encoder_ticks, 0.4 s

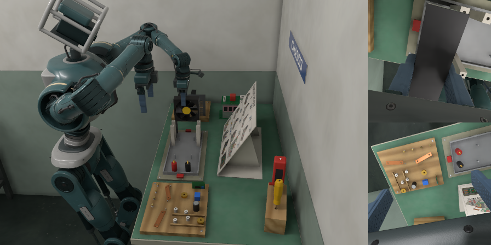R joints 127 42 -92 118 -55 97 -103, 325 -137 399, 0 0 -100, 0 100 0, 110. L joints 108 61 -114 117 -86 79 -126, 403 265 191, 0 0 -100, 1 -100 0, 38. Torso joints 452. Base. Camera 616 -1270 995, -12 85 -51, 99 12 -4
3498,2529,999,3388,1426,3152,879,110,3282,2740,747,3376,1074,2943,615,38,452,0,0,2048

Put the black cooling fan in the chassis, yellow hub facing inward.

3498,2529,999,3388,1426,3152,879,110,3257,2734,739,3380,1050,2919,628,0,452,0,0,2048
